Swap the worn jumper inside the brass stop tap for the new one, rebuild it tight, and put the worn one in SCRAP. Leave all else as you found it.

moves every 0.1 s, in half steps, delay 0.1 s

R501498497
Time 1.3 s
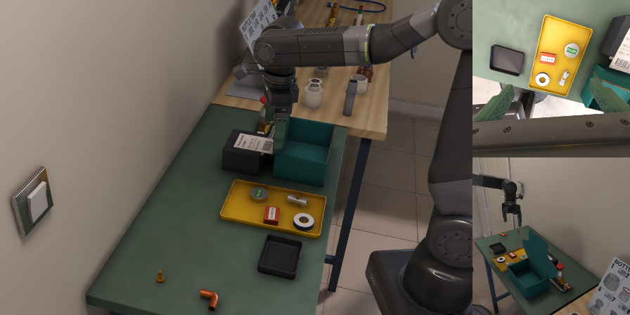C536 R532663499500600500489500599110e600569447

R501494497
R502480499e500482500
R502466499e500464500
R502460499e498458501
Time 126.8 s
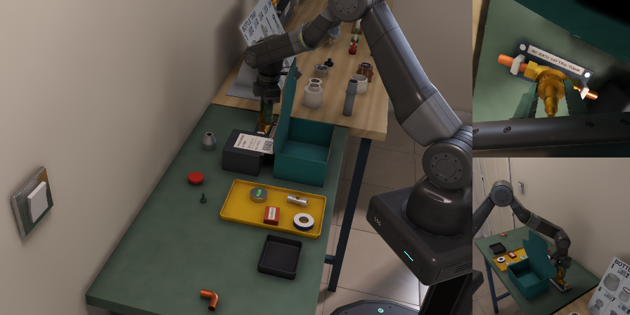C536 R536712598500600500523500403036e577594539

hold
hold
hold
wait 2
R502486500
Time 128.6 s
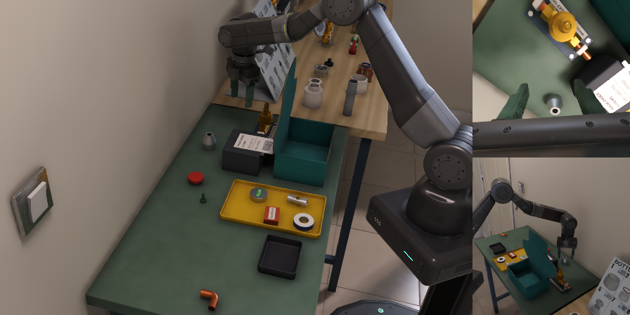C536 R514695592500600500559500419065e570594532

R438522469500464502500
R442522462500464500500
R447524454500466500500
R456534450500470502500
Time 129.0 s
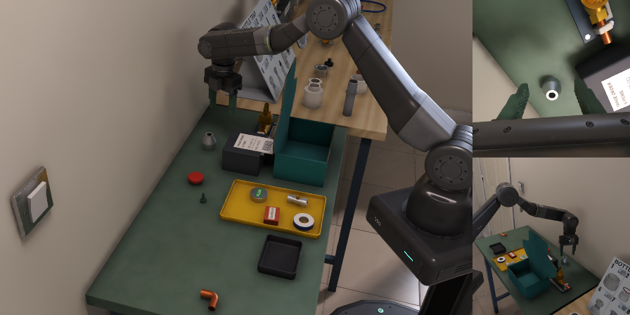C536 R499700585501600500579500438065e562601530

R471544451500476502500
R487542468500486500500
R497532486500494500500
R502516498
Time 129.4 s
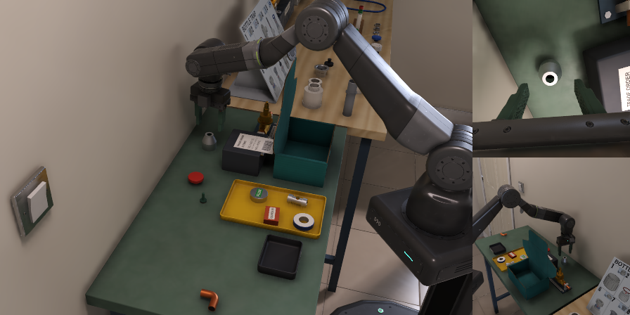C536 R492709576501600500588500453065e556606526

hold
hold
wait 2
R504498501
hold
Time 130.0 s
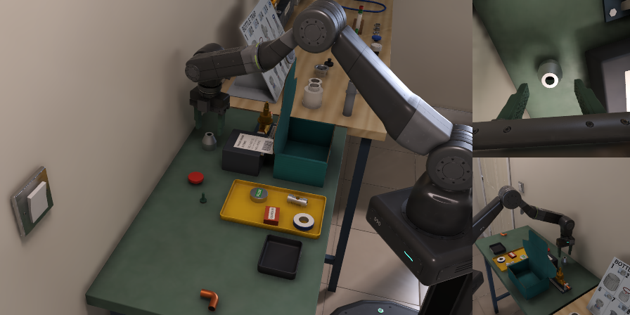C536 R492711576500600500589500454065e555607526

hold
hold
R502510502
R502526502
R502540502
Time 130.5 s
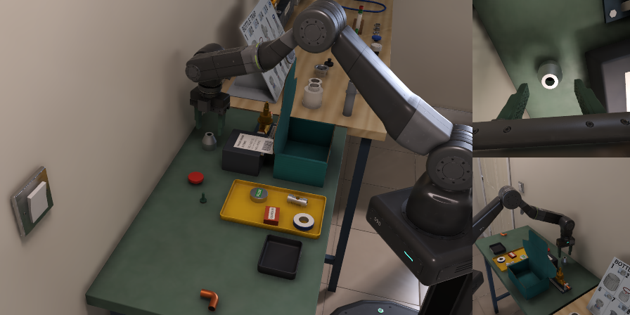C536 R492712576500600500589500454065e555607526

R502546502
R502540502
R502530500500502502460
R502516498500502502460
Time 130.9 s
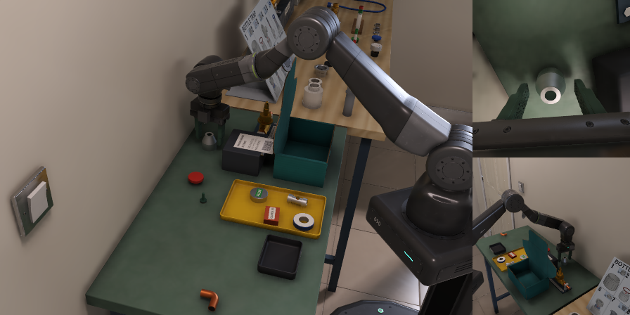C536 R492722577500600500589500454065e553612528

R504508499500500500460
R502502500500500500460
R502500500500500500490
R502500500500500500490
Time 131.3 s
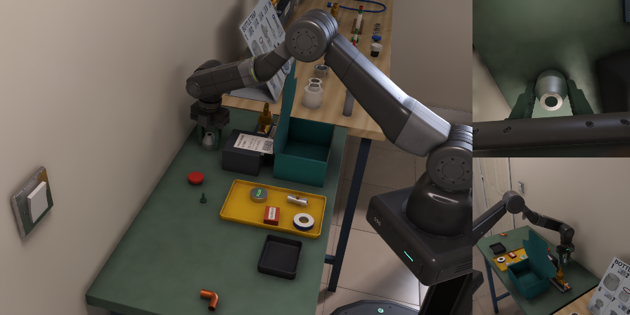C536 R492724577500600500588500453044e552614528

R502500500500500500490
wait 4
R503486497
R503470497
R502438500
R504414501
